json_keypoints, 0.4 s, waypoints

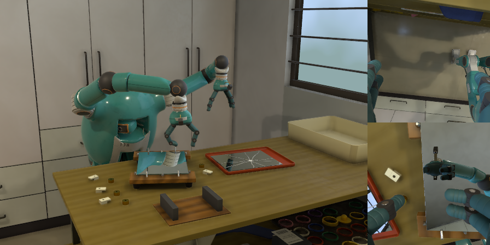R 616 19 126, 4 6 -100, -43 -90 -7, 54, tips 0 -42 142, 12 28 131, -12 30 132. L 270 450 171, -1 0 -100, 0 -100 0, 126, tips 0 75 145, 12 -74 147, -12 -74 147. Base. Camera 1993 -771 640, -84 48 -26, 50 87 0
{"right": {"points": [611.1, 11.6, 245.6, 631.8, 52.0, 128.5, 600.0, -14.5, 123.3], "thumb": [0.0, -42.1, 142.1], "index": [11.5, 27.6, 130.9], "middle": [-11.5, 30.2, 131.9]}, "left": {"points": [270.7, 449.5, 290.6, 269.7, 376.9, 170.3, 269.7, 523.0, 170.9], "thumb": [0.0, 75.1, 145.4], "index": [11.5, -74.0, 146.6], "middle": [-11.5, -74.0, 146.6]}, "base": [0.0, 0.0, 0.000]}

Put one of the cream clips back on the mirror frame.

{"right": {"points": [622.0, 39.1, 245.4, 636.6, 63.2, 125.7, 613.3, 14.5, 125.2], "thumb": [0.0, -26.9, 129.4], "index": [11.5, 23.6, 130.9], "middle": [-11.5, 23.4, 131.0]}, "left": {"points": [270.5, 449.4, 290.8, 269.6, 376.6, 170.6, 269.6, 522.7, 170.9]}, "base": [-0.1, 0.0, 0.000]}
